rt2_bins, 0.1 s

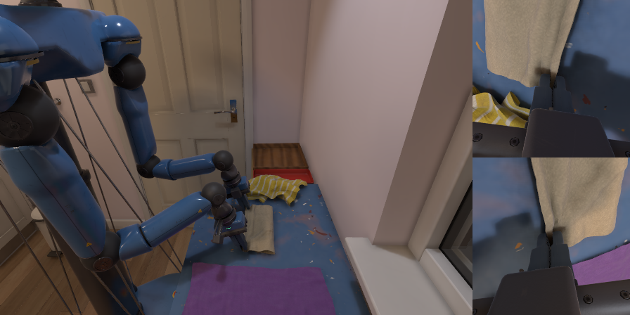R 450 -34 847, 34 -1 -94, 94 -2 34, 6. L 457 157 854, 34 0 -94, -94 0 -34, 6. Base. Camera 494 -612 1504, -7 87 -48, 100 6 -5

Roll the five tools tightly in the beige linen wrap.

0 128 128 127 128 128 128 240 129 128 125 128 128 128 241 128 128 128
